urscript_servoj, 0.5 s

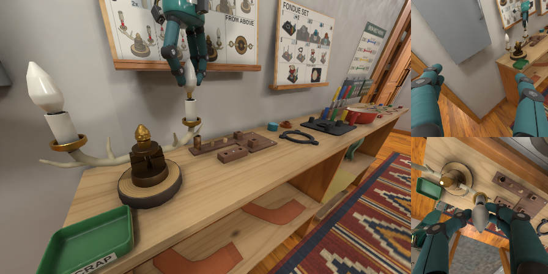R joints 119 59 -101 93 -64 79 -67, 483 -168 1063, 0 0 -100, 49 -87 0, 23, tips 0 -21 145, 12 18 147, -12 21 147. L joints -4 31 99 133 -58 104 -131, 169 443 1155, 88 -43 -20, -47 -78 -41, 126, tips 0 75 145, 12 -74 147, -12 -74 147. Torso joints 482. Base. Head -29 25. Camera 189 -45 1070, 79 -45 -42, -49 -87 0
servoj([2.0771, 1.0342, -1.7577, 1.6308, -1.1191, 1.3793, -1.1777]) # right
rq_move(208) # right
set_thumb([0.000, -0.021, 0.145]) # right
set_index([0.012, 0.018, 0.147]) # right
set_middle([-0.012, 0.021, 0.147]) # right
servoj([-0.0639, 0.5487, 1.7243, 2.3135, -1.0138, 1.8104, -2.2883]) # left
rq_move(0) # left
set_thumb([0.000, 0.075, 0.145]) # left
set_index([0.012, -0.074, 0.147]) # left
set_middle([-0.012, -0.074, 0.147]) # left
set_torso([0.482])
set_base([0.000, 0.000, 0.0000])
set_head([-0.5128, 0.4311])

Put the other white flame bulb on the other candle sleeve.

servoj([2.0595, 1.0333, -1.7617, 1.6410, -1.1338, 1.3609, -1.1716]) # right
rq_move(239) # right
set_thumb([0.000, -0.008, 0.141]) # right
set_index([0.012, 0.009, 0.144]) # right
set_middle([-0.012, 0.009, 0.143]) # right
